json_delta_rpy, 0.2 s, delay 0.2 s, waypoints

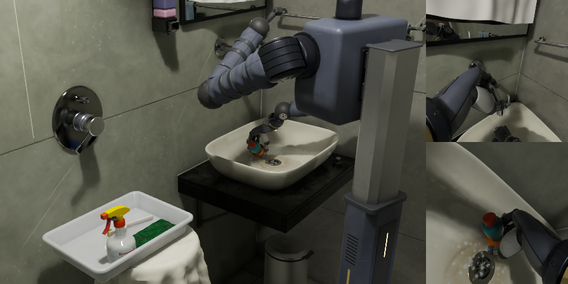R 585 -155 775, 1 0 -100, 96 28 0, 48, tips 13 15 124, 20 78 125, 5 77 125, -13 74 122, -27 75 109. L 573 -139 1212, 22 -64 -74, -97 -3 -26, 20, tips 15 -23 124, 16 -72 126, 6 -43 74, -10 -40 66, -22 -39 59. Base. Camera -912 1148 1622, 75 -54 -38, -58 -81 0

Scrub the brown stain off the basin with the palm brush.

{"right": {"position": {"x": -24.0, "y": 29.1, "z": -3.2}, "rotation": {"roll": 0.6, "pitch": 0.4, "yaw": 0.0}, "grip": 0.34, "thumb": {"thumb_x": 3.6, "thumb_y": 23.8, "thumb_z": -4.6}, "index": {"index_x": -0.9, "index_y": -12.6, "index_z": -2.1}, "middle": {"middle_x": 0.2, "middle_y": -7.1, "middle_z": -1.2}, "ring": {"ring_x": 0.0, "ring_y": -3.8, "ring_z": -1.0}, "little": {"little_x": 0.1, "little_y": -0.1, "little_z": 0.0}}, "left": {"position": {"x": 0.9, "y": 1.4, "z": 0.4}, "rotation": {"roll": -0.1, "pitch": 0.0, "yaw": 0.0}, "grip": 0.20, "thumb": {"thumb_x": 0.1, "thumb_y": -0.2, "thumb_z": 0.0}, "index": {"index_x": -0.1, "index_y": 0.4, "index_z": 0.0}, "middle": {"middle_x": 0.0, "middle_y": -0.1, "middle_z": 0.2}, "ring": {"ring_x": 0.0, "ring_y": 0.0, "ring_z": 0.1}, "little": {"little_x": 0.3, "little_y": 0.0, "little_z": -0.8}}, "base": {"forward": 0.1, "left": 0.0, "turn_left": 0.1}}
